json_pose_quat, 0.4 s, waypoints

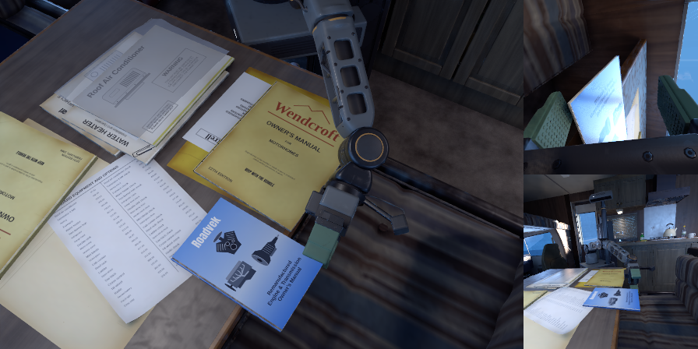R 179 765 36, 60 72 -34, 21 27 94, 94. Camera 340 1036 734, -13 -53 -84, -97 24 0
{"arm": {"position": [0.179, 0.765, 0.036], "rotation": [0.200, 0.275, 0.771, 0.538], "gripper": 0.094}}

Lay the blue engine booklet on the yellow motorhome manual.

{"arm": {"position": [0.190, 0.774, 0.032], "rotation": [0.198, 0.276, 0.770, 0.540]}}
